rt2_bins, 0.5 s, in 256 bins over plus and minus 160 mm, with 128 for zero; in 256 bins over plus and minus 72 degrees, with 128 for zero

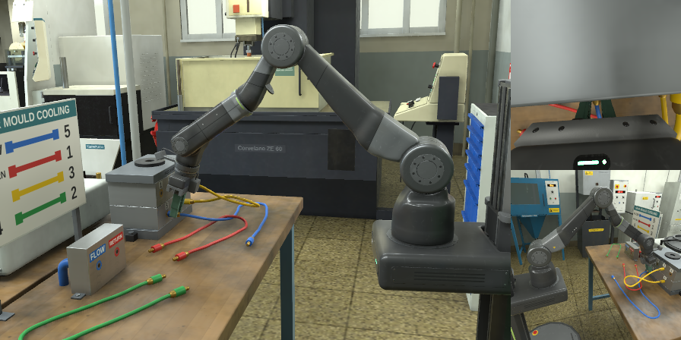R 720 -138 63, 30 -4 -95, -12 -99 0, 16. Base. Camera 278 1255 527, 14 -96 -23, -99 -14 -3

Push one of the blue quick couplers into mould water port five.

0 135 127 129 128 128 128 255 128 128 128
